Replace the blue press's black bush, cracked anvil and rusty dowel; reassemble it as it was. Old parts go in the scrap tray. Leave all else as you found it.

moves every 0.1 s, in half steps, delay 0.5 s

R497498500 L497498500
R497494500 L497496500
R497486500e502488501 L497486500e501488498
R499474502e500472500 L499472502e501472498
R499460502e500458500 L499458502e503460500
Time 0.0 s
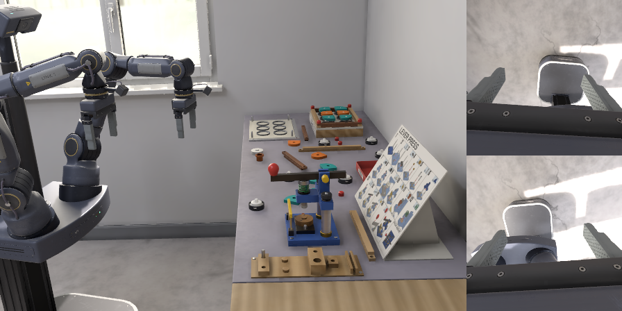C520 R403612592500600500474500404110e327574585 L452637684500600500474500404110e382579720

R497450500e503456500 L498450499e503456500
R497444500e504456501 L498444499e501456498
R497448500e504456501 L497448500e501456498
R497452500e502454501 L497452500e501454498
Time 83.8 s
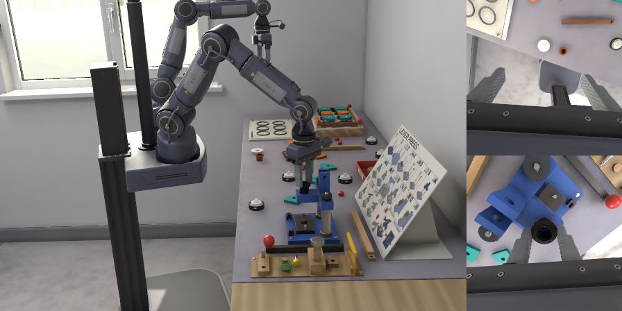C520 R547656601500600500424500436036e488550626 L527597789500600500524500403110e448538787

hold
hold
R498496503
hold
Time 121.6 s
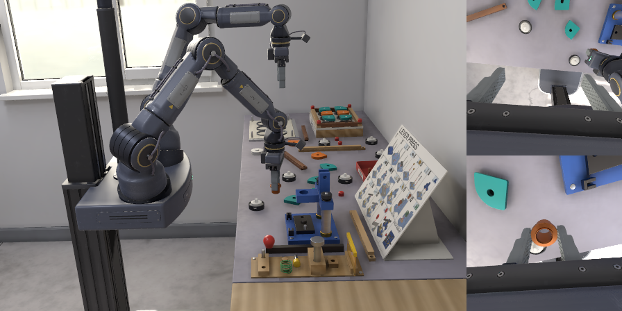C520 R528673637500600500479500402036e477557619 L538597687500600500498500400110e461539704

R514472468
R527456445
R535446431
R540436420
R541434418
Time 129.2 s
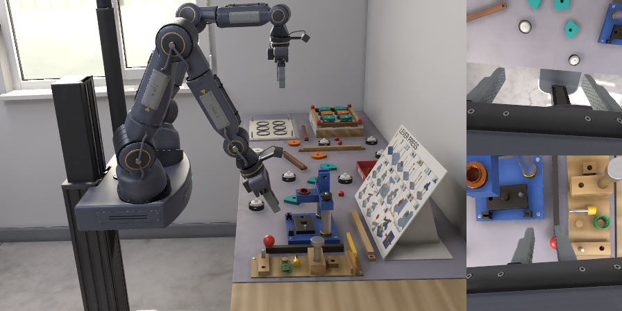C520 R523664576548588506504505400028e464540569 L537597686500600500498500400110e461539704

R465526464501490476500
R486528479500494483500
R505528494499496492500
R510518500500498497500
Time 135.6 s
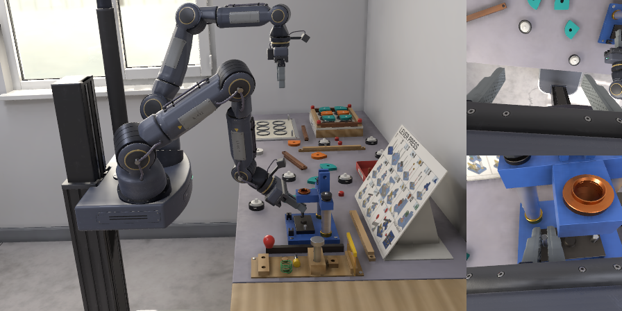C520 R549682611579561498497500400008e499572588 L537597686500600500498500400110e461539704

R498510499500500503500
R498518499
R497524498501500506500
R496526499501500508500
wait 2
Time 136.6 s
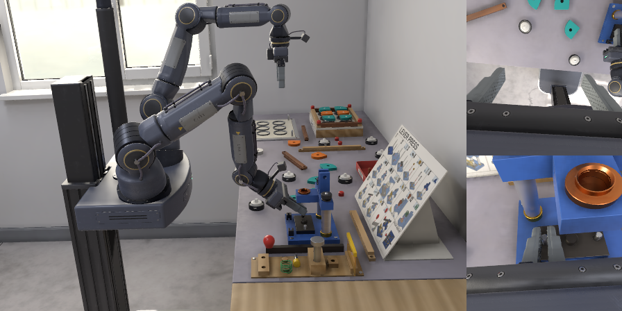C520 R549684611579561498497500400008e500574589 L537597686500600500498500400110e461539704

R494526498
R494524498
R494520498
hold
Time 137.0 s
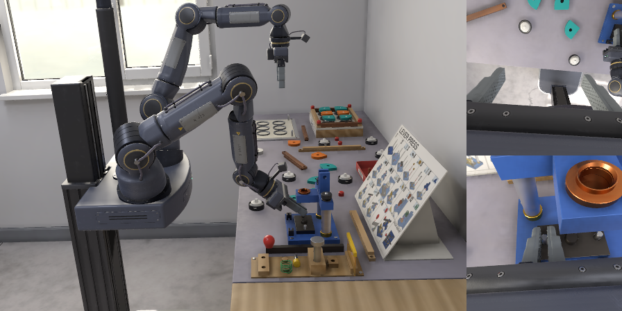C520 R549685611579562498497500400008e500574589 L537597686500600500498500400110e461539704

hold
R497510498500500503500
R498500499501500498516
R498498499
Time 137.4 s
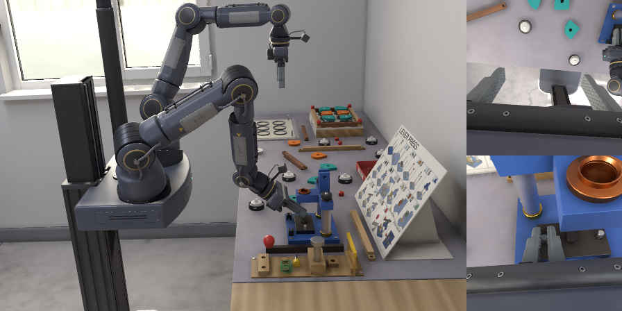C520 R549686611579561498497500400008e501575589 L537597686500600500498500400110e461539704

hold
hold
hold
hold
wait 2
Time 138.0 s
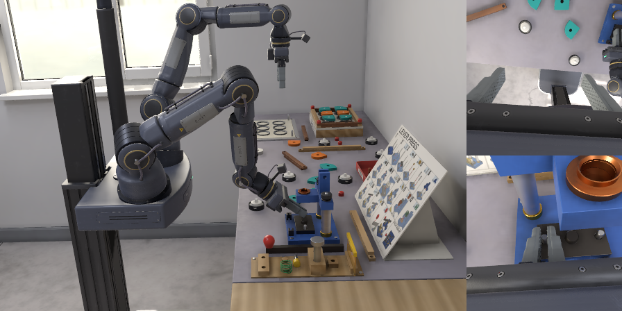C520 R549686611579561498497500400008e501576589 L537597686500600500498500400110e461539704

R486484499 L493512512501500496460
R471468498499498502500 L489528532500500490460
R458458496499494504500 L482548554499498484460
R453458490497488510500 L478562569500498480460
R449462481496480515500 L476570575500498477460
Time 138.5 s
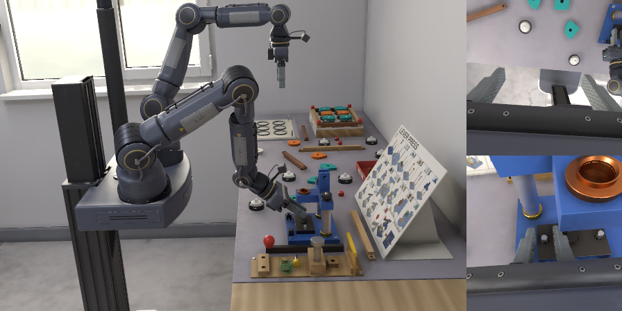C520 R549686611579561498497500400024e501575589 L537597686500600500498500400110e461539704

R448464473494474521500 L475574579500498477460
R446468469495472524500 L475572579501496476470
R444468468495472524500 L475572579501496476500
R441468468495470524500 L475572579501494476500
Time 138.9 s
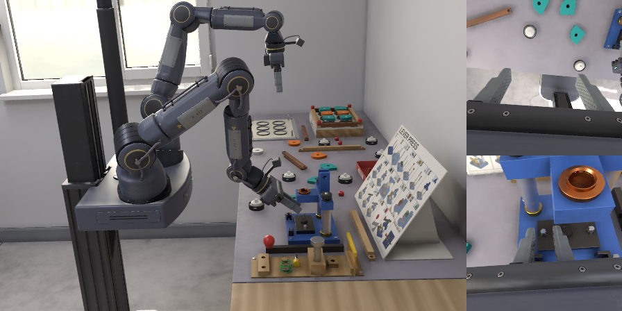C520 R543680611578563500500500400024e498570588 L535604694507600500499500400086e455537707

R442466467494470525500 L476574582502490477500
R442466464494472525500 L476572582505488476500
R440462460494476528500 L475570584505484476500
R440458447493486532500 L475570584505482476500
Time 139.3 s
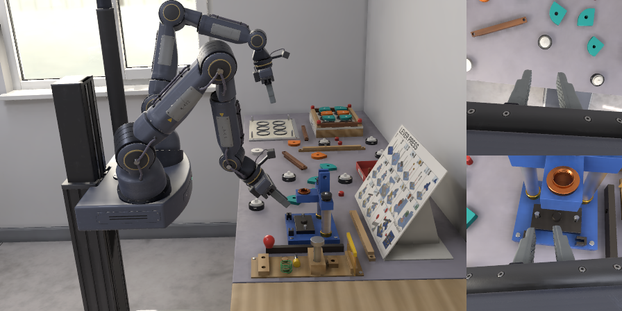C520 R532672605566575512521497402024e484554575 L530621712526597501501500400034e441536713

R444452438494496535500 L476572585505478476500
R456454432493510532500 L475572586508476476500
R468458433494522528500 L476570585508474476500
R475460434492530527500 L473570585510470477500
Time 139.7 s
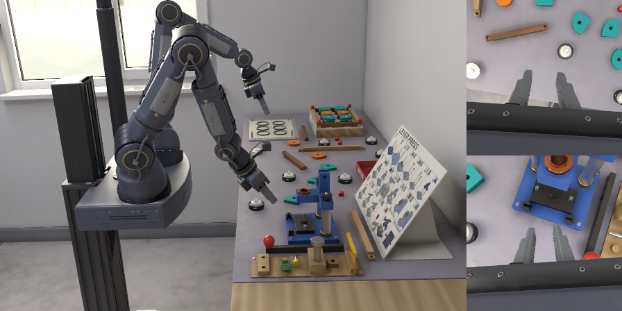C520 R521666598551584519538498408024e472545568 L526634727539592505507502400034e439536714

R477462435492532527500 L473566585510466477500
R479464434492530524500 L474562581508466479500
R481464436492530524500 L474562578508466479500
R480464440493530522500 L474560578510466480500
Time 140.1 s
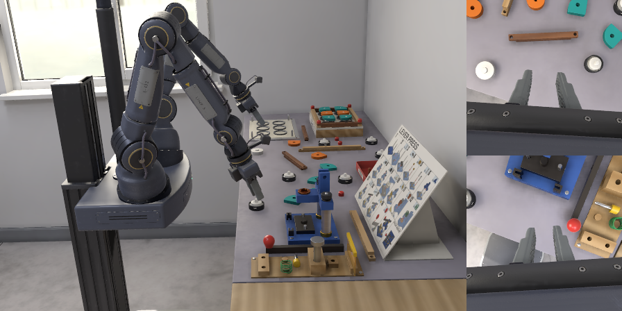C520 R511657586530594515538503408024e454536570 L521649744552584515523504403034e443538718

R481468446493528522500 L475560576509468482500
R484474455494522518500 L477558573508470483500
R488482469496514512500 L482554564506474485500
R493490482498508506500 L494546548506482489500
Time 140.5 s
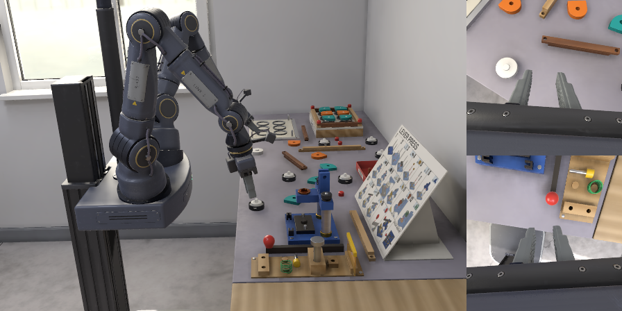C520 R507649573515599506518503402024e446533574 L516663761558575533545504411034e451546729

R496496492 L506536532503490492500
L509520514
L502506504
hold
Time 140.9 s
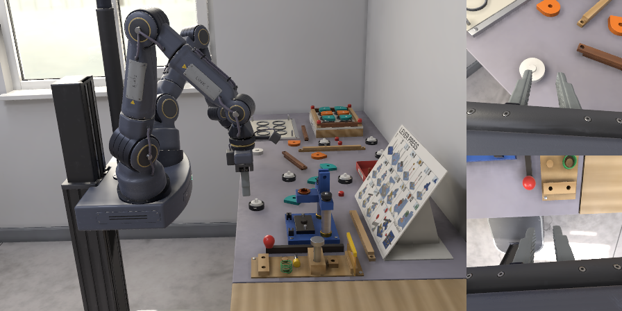C520 R503643563502600500500500400024e445532576 L511676776558565549564502423034e459559741

hold
hold
hold
R500500497 L497496498
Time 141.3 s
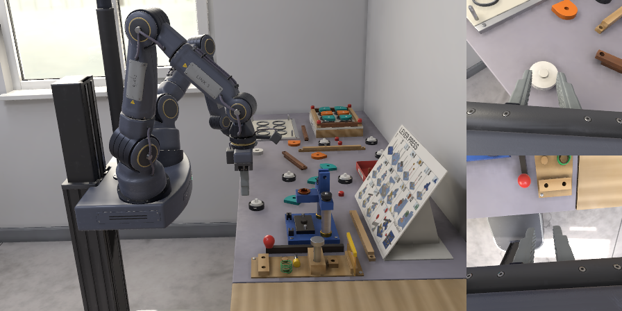C520 R503642561500600500498500400024e446532576 L512683782557561554569500428034e464569746

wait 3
L510510507
L520524517
L523530520
L518526516
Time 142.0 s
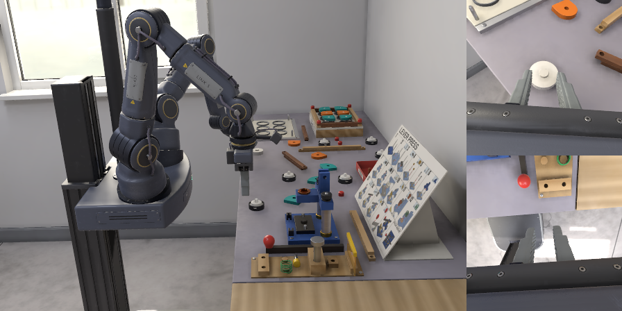C520 R503643561500600500498500400024e446532576 L511682782557561554569500427034e464569746

L515522514
L512518511
L507512508
hold
hold
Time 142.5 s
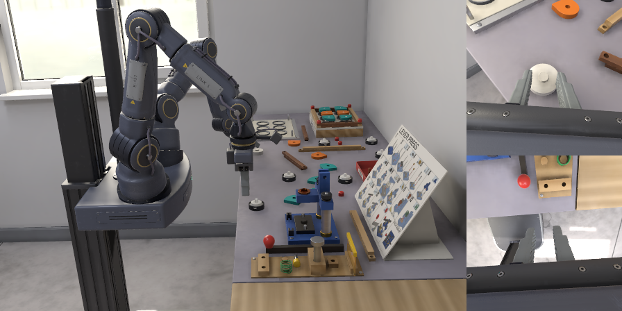C520 R503643561500600500498500400024e446532576 L515686785557561554569500427034e466573748

L497498498499500502466
hold
hold
hold
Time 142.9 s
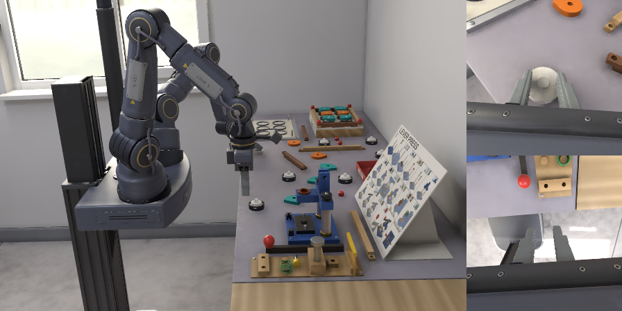C520 R503642561500600500498500400024e446532576 L518691787557561554569500427034e468578749

hold
hold
hold
hold
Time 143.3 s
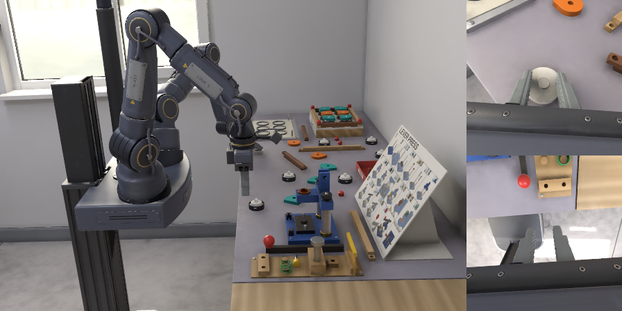C520 R503643561500600500498500400024e446532576 L518691788557562554569500427033e468578749

L498478499
L498460496
L501450488501504498500
L502456474501508498500
L508470443500514500500
L511484413500522500500
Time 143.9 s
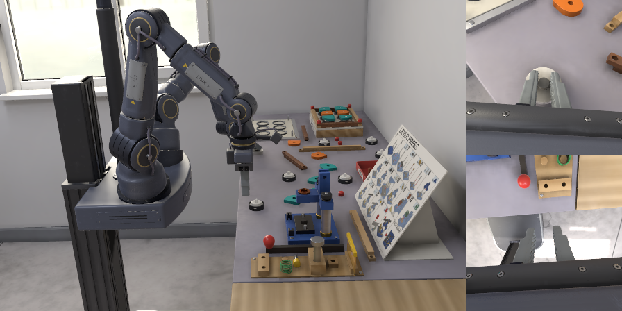C520 R503643561500600500498500400024e446532576 L517690788557562554569500427017e468577749

L513490390500528500500
L513492382500530500500
L514492378500532500500e507494490
L514492378500532500500e513498490
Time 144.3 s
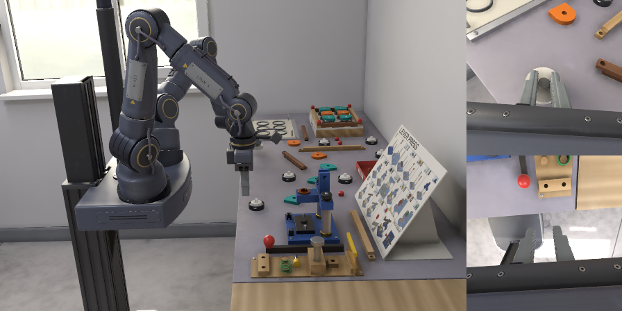C520 R503642561500600500498500400024e446532576 L518683785558562553567500426017e465571746

L513492377500532500500
L515492374498532499500
L513494377498532499500
L513494377500532500500
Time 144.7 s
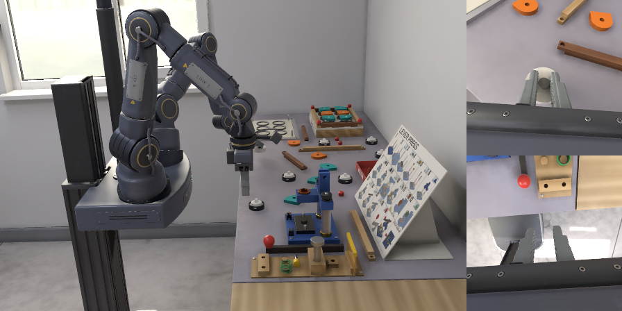C520 R503642561500600500498500400024e446532576 L521680765566562542553500415017e466567743

L511492376500532500500
L511492376501532498500
L510492377500530500500
L511492376500532500500
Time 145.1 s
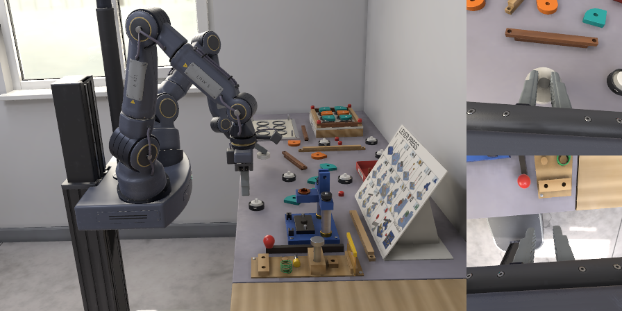C520 R503643561500600500498500400024e446532576 L524679740574562526533500406017e470566740

L511492376498532499500
L510494377498532499500
L511492376500532500500
L510492377500532500500e533504450
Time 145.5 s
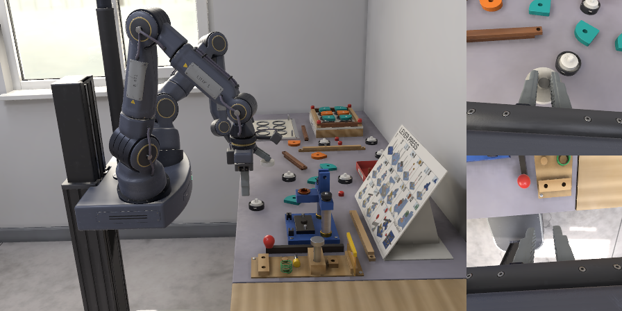C520 R503643561500600500498500400024e446532576 L527678715578562509511500401017e477567734

L509492374500532500500e531506448
L507492378500532500500
L507492378500532500500
L507492378498532499500
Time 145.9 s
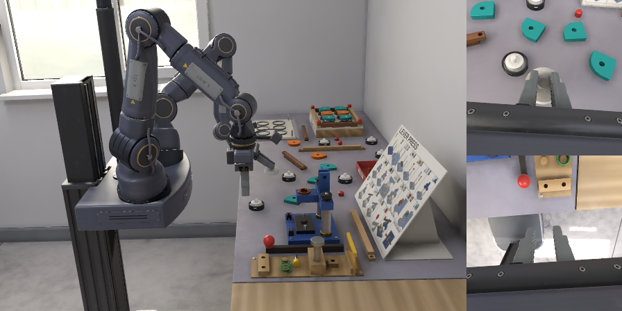C520 R503643561500600500498500400024e446532576 L530677690578562491489500401017e486568726

R497500500 L507492378498532499500
L509492379500532500500
L507492378500532500500
L509492379500530500500
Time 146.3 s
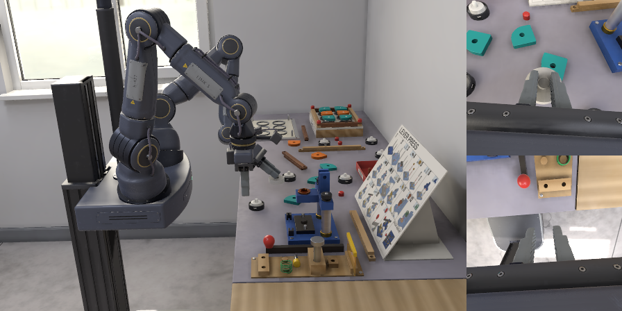C520 R503643561500600500498500400024e446532576 L532675665574562474467500406017e493569715

L515496381500528500500
L525502384500524500500
L538512396498518499500
L546518409498512499500
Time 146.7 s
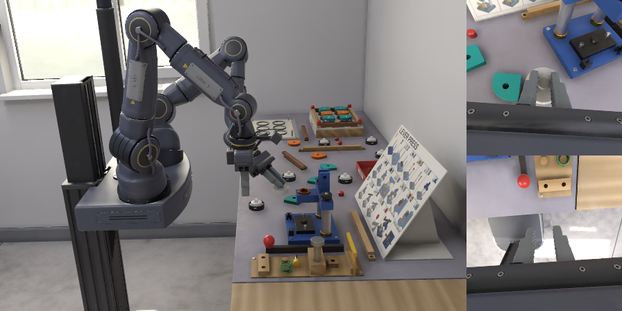C520 R503643561500600500498500400024e446532576 L534674640567562458447500415017e498569702

L542518434
L531514458
L519508482500500500500
hold
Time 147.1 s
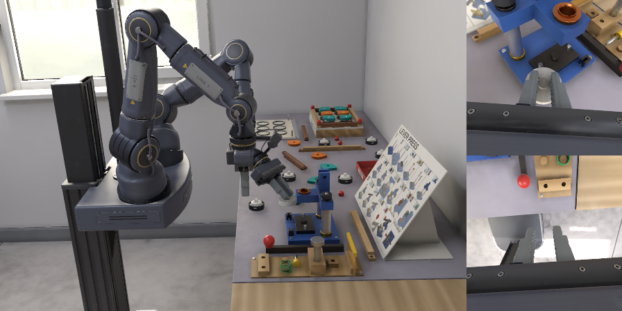C520 R503643561500600500498500400024e446532576 L538674615557562446431500427017e501571688

hold
hold
L499502502
L499506504502500501500
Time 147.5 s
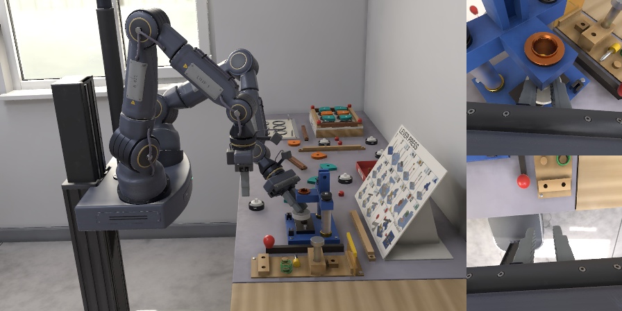C520 R503643561500600500498500400024e446532576 L547678600554561443427500431017e504578678

L499512504e506514502
L499510504
L498508503
hold
hold
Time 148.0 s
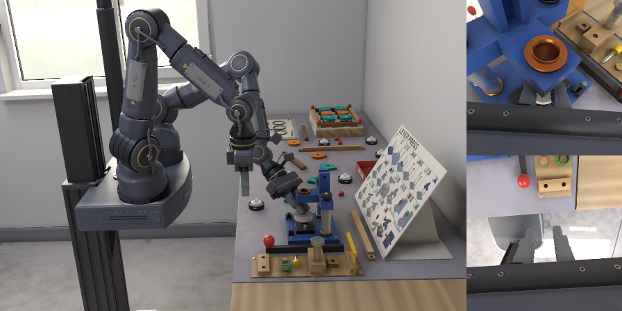C520 R503643561500600500498500400024e446532576 L548679600554561443427500431017e505579678

hold
hold
hold
L498498503
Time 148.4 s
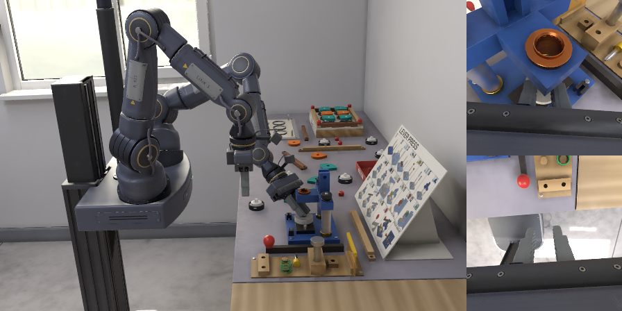C520 R503643561500600500498500400024e446532576 L548681600554562443427500431017e505581678

hold
hold
L498500503
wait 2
L496510502502500501500
L496520502505500504500
L495528504506500505500
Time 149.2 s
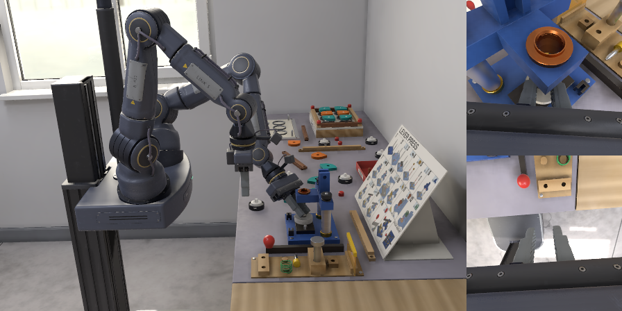C520 R503643561500600500498500400024e446532576 L548681600554562443427500431017e505581679

L494530505507500508500
L492528507
hold
hold
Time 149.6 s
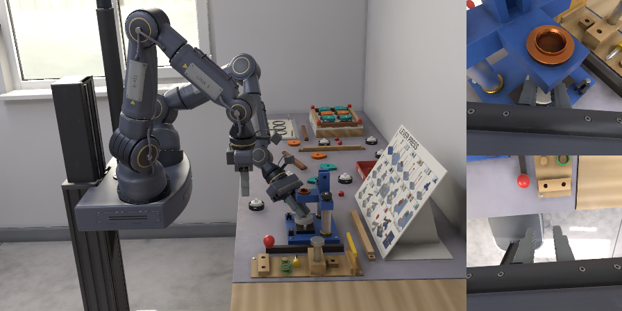C520 R503643561500600500498500400024e446532576 L548682600554562443427500431017e506582678

L492520507504500505500
L494512505502500504500
L494504505500500500500
L495496504498500499511
